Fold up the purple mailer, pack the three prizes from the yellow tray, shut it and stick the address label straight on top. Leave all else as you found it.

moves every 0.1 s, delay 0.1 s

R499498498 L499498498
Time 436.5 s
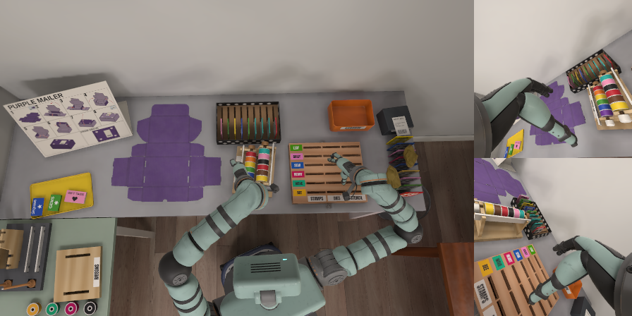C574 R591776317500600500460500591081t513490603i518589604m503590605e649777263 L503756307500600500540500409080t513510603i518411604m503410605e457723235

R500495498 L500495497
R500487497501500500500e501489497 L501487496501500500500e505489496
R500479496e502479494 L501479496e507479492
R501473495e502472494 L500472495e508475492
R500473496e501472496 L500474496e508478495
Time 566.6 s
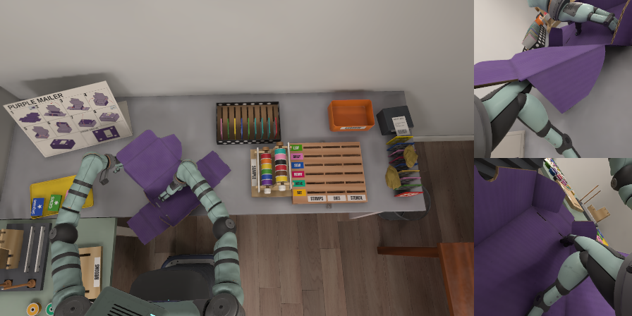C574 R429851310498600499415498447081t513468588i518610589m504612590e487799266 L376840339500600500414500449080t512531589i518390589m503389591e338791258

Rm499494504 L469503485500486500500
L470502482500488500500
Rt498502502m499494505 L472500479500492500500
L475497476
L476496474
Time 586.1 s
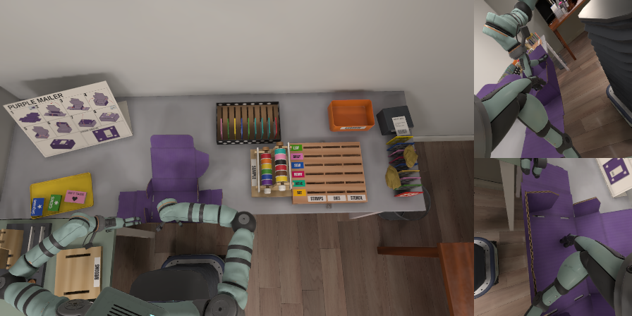C574 R432842283528590466444544570081t514468588i518610589m503611590e506787270 L379832273509599490405506470080t513531589i518390589m503390591e304784220

L499497522488487499500
L501498523488487499500
L502499522488487498500
Rt497501500 L503498521489486498500
L505497519490486498500
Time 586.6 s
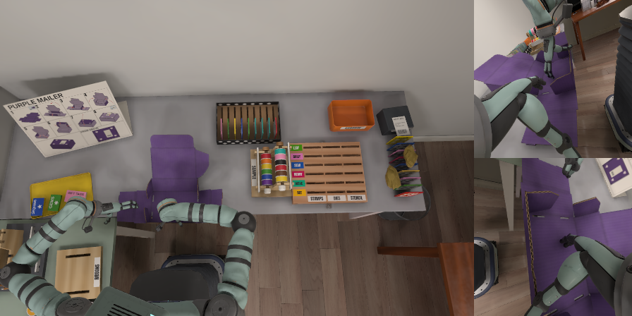C574 R432842283528590466444544570081t513468589i518610589m503611591e506787270 L378831284518593469415499447080t513531589i518390589m504390591e308785229

Rt496501500 L508498517492485498500
L512497515493484498500
Rt497501501 L513497514494484497500
L513497514494484497500
L513497513494483497500
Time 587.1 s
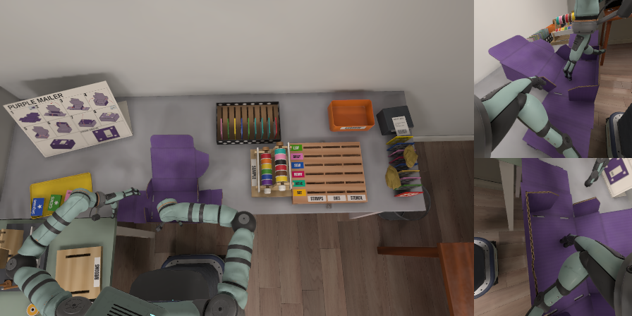C574 R432842283528590466444544571081t513469588i518610589m503611591e506787270 L384830293532587462434492425080t513531589i518390589m504390591e311786234

L513497513494483498500
Rt497501501 L514497513494484498500
Rm503500502 L514497513494484497500
L514498512494484497500
L515499509495483498500
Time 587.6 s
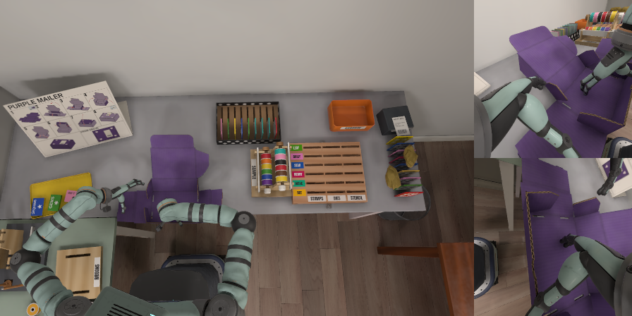C574 R432842283528590466444544571081t513469589i518610589m503611591e506787270 L392829301550579465463484409080t513531589i518390589m504390591e314785239

L517500506496483499500
L518501502496483500500
L520502500496482500500
Rt498501501 L520503499496482500500
L516501499498486500500
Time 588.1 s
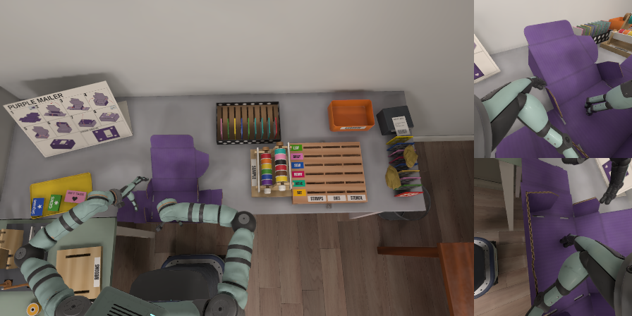C574 R432842283528590466444544571081t512469589i518610589m503611591e506787270 L401830303559577476491477403080t513531589i518390589m504390591e317786243

hold
L502499500
hold
Rm503499501
L499500500
L497502500499499499500
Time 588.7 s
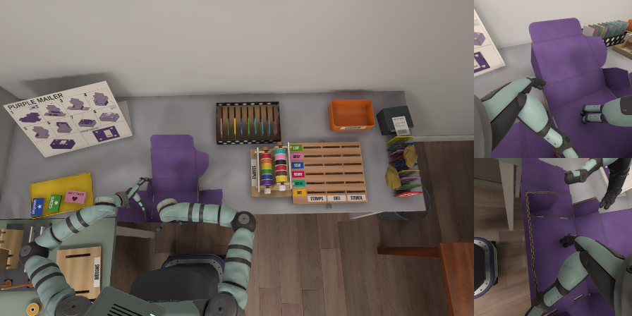C574 R432842283528590466444544571081t513469589i518610589m504611591e506787270 L404830303561577481500476403080t513531589i518390589m504390591e318787243

L497503499
L499503497500500500500
L501503495
L503502494
Rm502499502 L503501493501499499500
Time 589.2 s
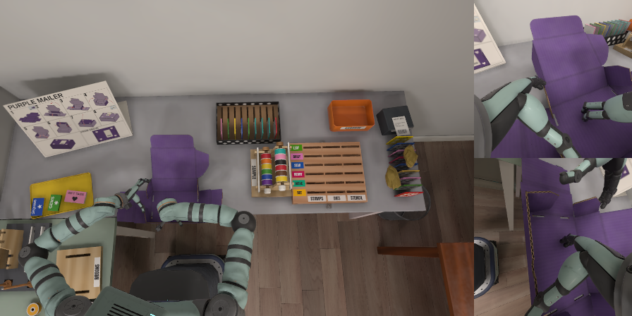C574 R432843283528590466444544570081t513469589i518610589m504611590e506787270 L404832301562576481500476403080t513531589i518390589m504390591e317788242

L503501490503498497500
Rt497501500 L503501487503497496500i499501501
Rm502499503 L503501486503496496500
L504502486504495496500i498503503
L505503487504493496500
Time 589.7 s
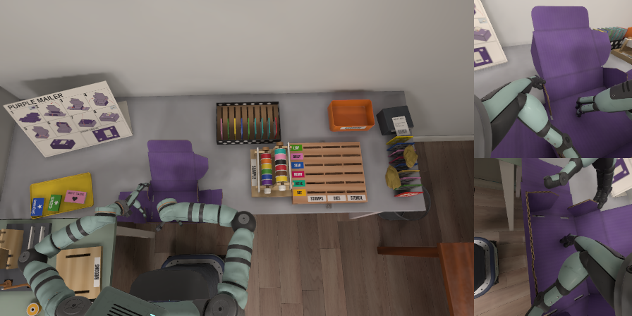C574 R432842283528590466444544570081t513469588i518610589m503611590e506787270 L405832296567573489505482402080t513531589i520388588m503389591e315794235

Rt498501501 L504502490502494497500i497504503
Li496504503m501501500
Li495504503
hold
Rm503499502 Li495504502
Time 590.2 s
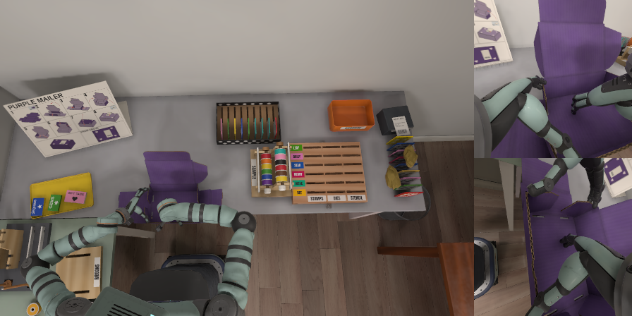C574 R432842283528590466444544571081t513469588i518610589m503611591e506787270 L406833293570571497510485402080t513531589i520389590m503389590e315798232

L501502498499499500500i494504502
L502503495500498499500
Rt499501501 L503505493501497498500m502500501
L504505492501495498500i494503501
L505506492501493498500
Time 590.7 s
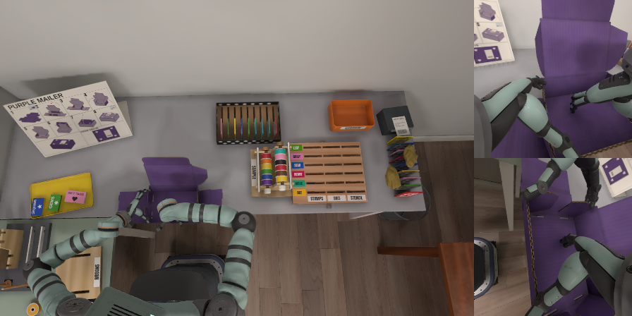C574 R432842283528590466444544571081t513469588i518610589m503611591e506787270 L407833290571570503515489402080t513531589i520390590m503388590e316802228

Rt499501501 L506506493501493498500i493503501m502502501
L504505495500494498500
Rt500501501 Li492502501m502503502
hold
Li491501500
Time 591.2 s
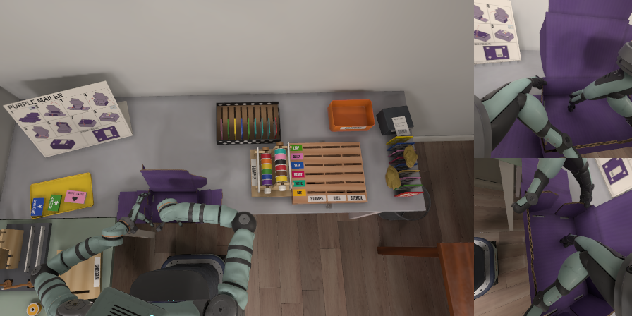C574 R432842283528590466444544571081t515468588i518610589m504611591e506787270 L408835289572568511523492403080t513531589i520391591m503388590e318809224

Rm502498502 Lm502504502
L501503500499500499500
L502504500501499499500i490501499m503504502
L502505500502497500500i490500499m503504502e504507495
Rt499502502e499507497 L502506500503497500500
L502506501503498500500m504504503
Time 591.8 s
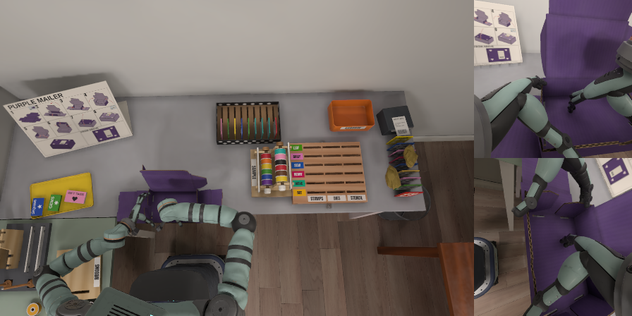C574 R432843283528590466444544570081t515468588i518610589m504611590e506788269 L409835289572567517525497403080t515531589i519392591m502389590e320811221

L502507501503498500500
Rm502497503 L502507501503498499500t497500500i490499498m505505502
Lm505505502
Lt493499501i490498497
Lt492499501m506505502
Rt499502501 Lt491499501i490497496
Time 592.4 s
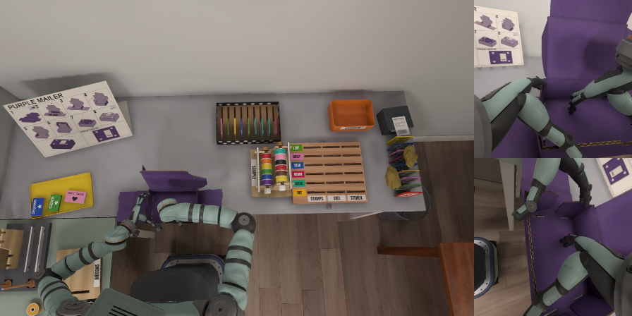C574 R432843283528590466444544570081t515469589i518610589m503611590e506788269 L409836289572566520526501403080t519532588i518392591m502389590e320813220

R502504499496499498500 Lt490499501m506505503
R501499500493498495500t498502501 L503506501501498501500t489498502i490497496
R502489500494497496500t499502501m503496504 L502505502t493497503i497500500m503503502
R505476499498496500500t499500500 Lt494492506i499504503m502504503
R509468500503494503500t499500501i500499501m499499501 L503505502t494487509i499509505m501507503
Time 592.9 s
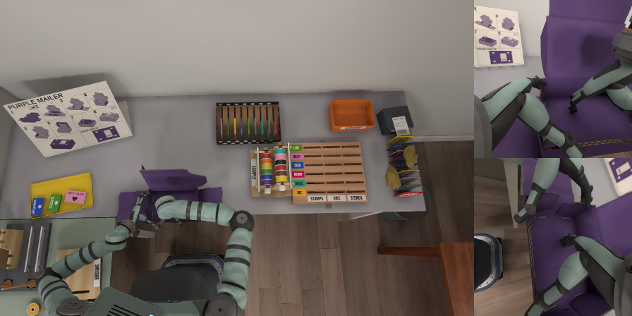C574 R433835284531588465442547566081t513470589i518610589m506608594e506784271 L409836289572566520527500404080t520531589i520392592m503389591e320813220

R512469500505491505500t499504504i500496503m498498500 Lt494486510i498510506m501507504
R517472502505489506500t500503504i500495504m498498501 L502504500
R523475504505488506500t500505504m499496502 Li498505503
R527478504504487505500t500499500i500500501m500499502 Lt492493505i498502501
R529480504503487505500t500502502i500497503m500497503 Lt491496503i498500500m501502502
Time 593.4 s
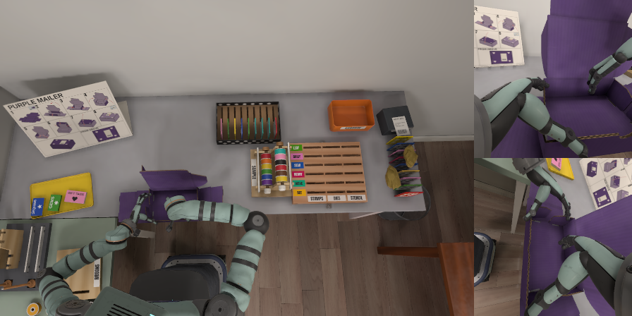C574 R443823285528594479425535557081t513474594i518606593m504605595e520778268 L409836289572566521527500404080t522525594i520398595m503392593e321814220

R523484504502490504500e524500488 Lt491499501i498499500
R511493502501495501500t500503502i500498501m500499500 Lt491499500i498498499m501501501
Rt500509505i500493504m500495502 Lt492500500
Rt500500499i500499501m500499500 Lt492499500i498498499
Rt500502501i500497502m500498501 Lt492499500i498498498
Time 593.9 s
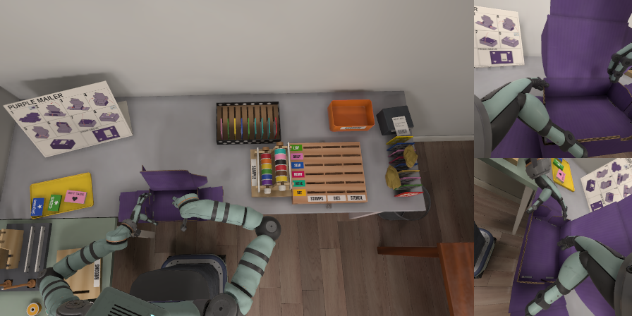C574 R449819287526595484419531550081t513479597i518600597m504601598e527778265 L409836289572566521528500404080t521528592i520397595m503391593e321814220

R500499499t500497498i500502499m500502500 Lt492499500m501501501
Lt492499500i498497497
R504498500500499501500i500499500m500499501
R518494503502496504500t499500500i500499501m500499500
R532489506503493506500t500505503i500495503m500496501
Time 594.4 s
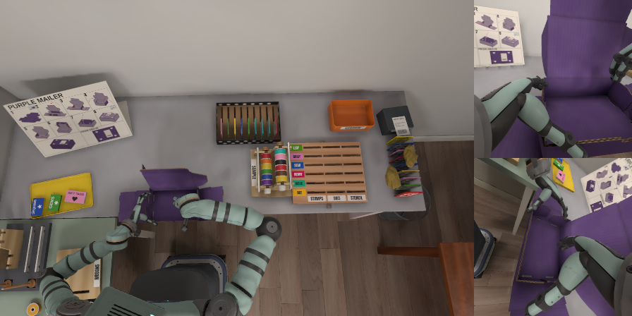C574 R454817288523596487416527547081t513477596i518600597m504601598e531778262 L409836290572566521528500404080t520530590i520395593m503390592e321814220

R539487506503491507500t500502501i500499501m500497502 Li497499500
R539488505503491507500t500504503i500495503m500496503 Lt493497502
R539489505503491507500m500497503
R539491505503492508500t500503502i500496503m500496503e528502469
R539497503503493509500i500496503m500495503e526505466
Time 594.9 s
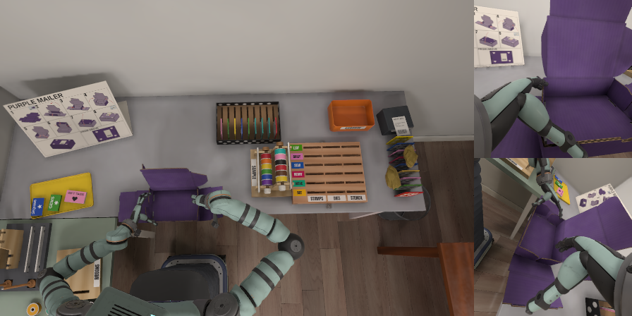C574 R473812291511599495407512535081t513481599i518596601m504597601e549778246 L409836289572566521528500404080t520530590i520394593m503390592e321814220

R540502501503494509500t500506503i500495503m500495503e524505464 Lt493498502
R541503500504495509500t500502501i500494503m500495503 Li497499499
R539506500503495509500t500505503i500494503m500495502 Lm501502501
R534514500503495510500t500502501m500495501 Lt492498501
R529523499503496512500t500505502i500495501m500494500
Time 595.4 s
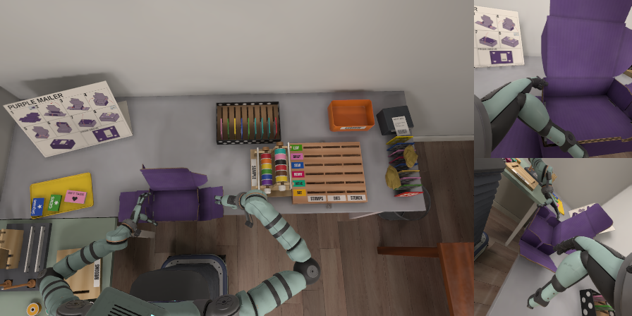C574 R494816291492600502404492525081t513486602i518588605m504589605e560781227 L410836289572566521528500404080t521530591i520394593m503389592e321814220

R523531499503497512500t500506502i500497501
R515534499504497512500i500495500m500494500
R503533500504498514500 Lt493497502
R492530501503498515500t500505501i500495500m500495500 Lm501503502
R481527501503498515500t500507501m500498500
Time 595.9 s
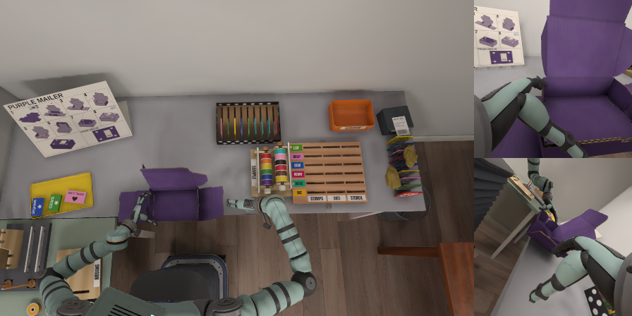C574 R499833292465594507408465519076t513493604i518581605m504582605e557799218 L410836289572567521528500404080t520530590i520394593m503389592e321814220

R476521500503497513500t500515502i500493501m500496500 Li497500500
R478504501502496507500t500502500i500497500 Lt493496503
R481487502501495502500t500503500i500496500m500495501
R482481502500495500500t500500499i500498499m500495500
R482481502500495499500i500498500
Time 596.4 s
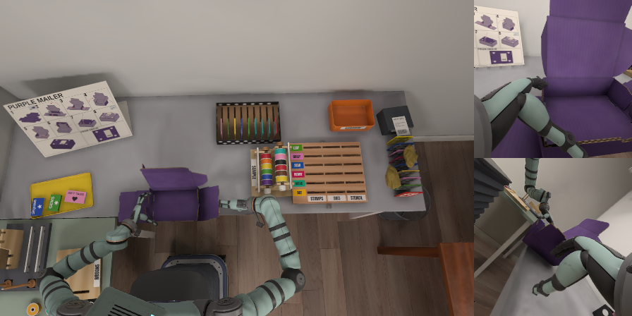C574 R486833292453588505412453510061t513502605i518575605m504575605e551806222 L410836289572567521528500404080t520530590i520394593m503389592e321814220

R482482502500495498500t500503500 Lt493497503
R483483502499495497500t500504500i500496500m500498500
R483483501500495497500t500510500i500492500m500497500 Lt492497502
R485485501500496497500t501514500i500490500m500495500
R491491500t500499500i500503500m499502500
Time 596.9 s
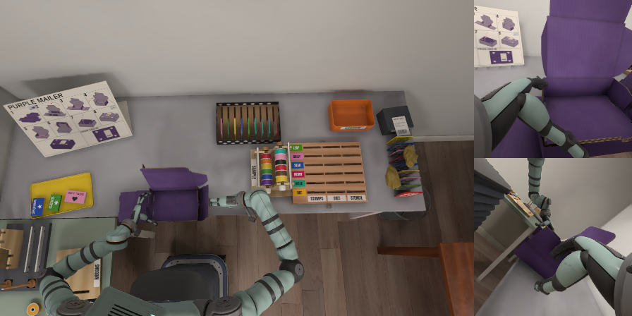C574 R478826293458591501410457503047t513510605i517568605m504571605e549801230 L409836290572567521528500404080t521530590i520394593m503390592e321814220

R497497500500499500500m499504500 Lt492498502i498499499
Rm499506500 Lm501502501
Rm500504500
R497498499m500503500
R488497499
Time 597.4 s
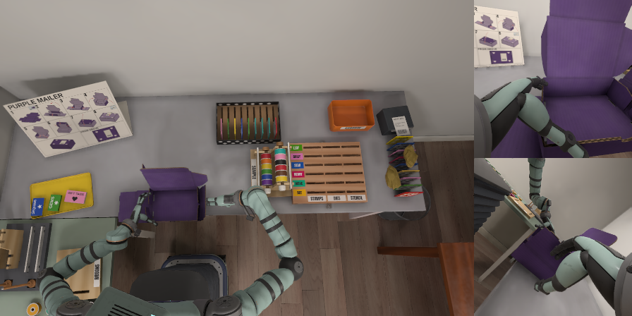C574 R477825293457591501410457502057t513505605i518574605m503575605e549801231 L410836289572567521528500404080t521530590i520394593m503389592e321814220

R480496500500499500500 Lt492497502m501503502
R477495500 Li497500500
R477496499500499500500
R477496499m501500500
R478497499
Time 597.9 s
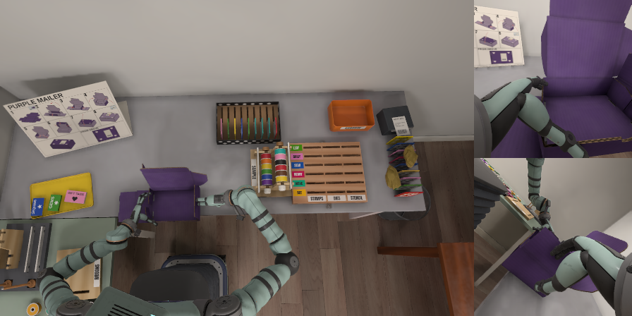C574 R466824293458591500409458501057t513505605i518574605m503576605e545803236 L409836290572567521528500404080t521530590i520394593m503389592e321814220

R478500499m501499500
R479503499
R487502500
Ri500503500m499500501 L500504500
Ri501504500
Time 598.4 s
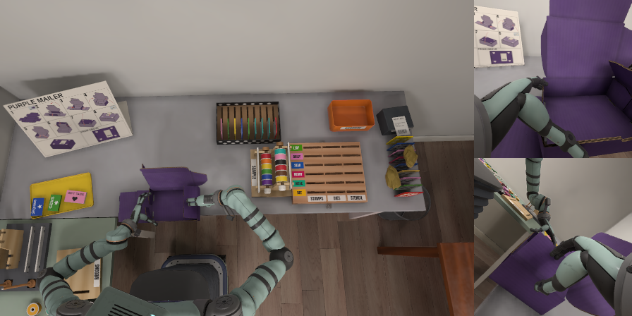C574 R458824293457590500410457501056t513505605i517572605m504574605e541805239 L409836290572567521528500404080t521530590i520394593m503389592e321814220

Rm499500500
R498501499500500498500i501504500
R491505499500499493500
R485510499500499489500
R485513500500499487500
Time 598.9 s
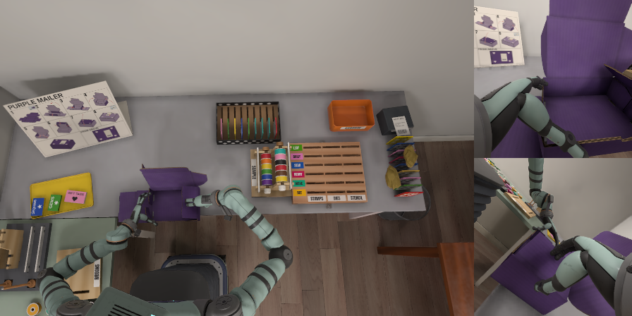C574 R455827293466594500406466500057t513505605i518575606m503574605e539803242 L409836289572567521528500404080t521530590i520394593m503389592e321814220

R488516500500500487500
R492518499500500489500i499499500
R496518499500500491500t500502500i499497500m500499501
R499515500500499494500t500503500i499498500m500499500
R501511501500498495500t501512499i500492500m500495499
